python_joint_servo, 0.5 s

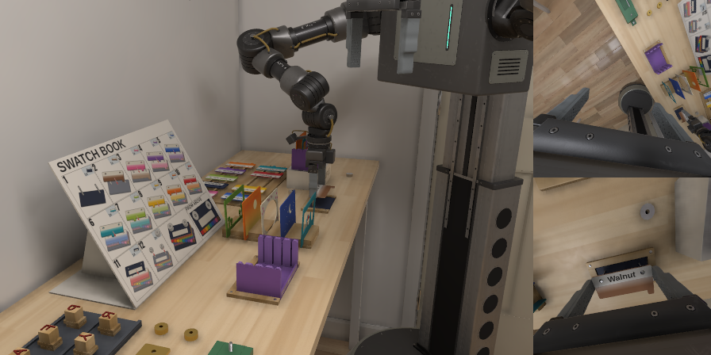R joints 76 21 -120 124 -67 -30 55, 321 -170 51, -1 0 -100, -69 -72 0, 100. L joints 135 32 -133 90 -75 37 138, 551 350 440, 0 0 -100, 0 -100 0, 110. Torso joints 857. Base. Camera 1027 947 494, -42 -86 -30, -90 44 0
right.servo_j([1.323, 0.363, -2.090, 2.167, -1.177, -0.521, 0.955])
right.gripper.move(0.100)
left.servo_j([2.350, 0.565, -2.326, 1.563, -1.308, 0.638, 2.404])
left.gripper.move(0.110)
torso.move(0.857)
base.move(0.000, 0.000, 0.000)

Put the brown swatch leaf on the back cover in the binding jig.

right.servo_j([1.259, 0.373, -2.098, 2.089, -1.133, -0.558, 0.864])
right.gripper.move(0.097)
